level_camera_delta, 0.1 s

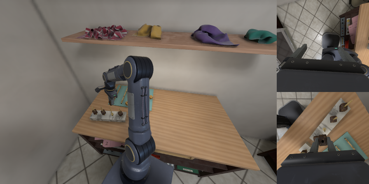R -214 558 477, -12 99 -11, -66 0 75, 27. L -466 292 -130, 0 100 0, 44 0 90, 110. Base. Head -64 43. Camera 1577, 0 69 73, 100 0 0

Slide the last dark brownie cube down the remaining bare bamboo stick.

R480502494500497500498 L500500500 B500500500
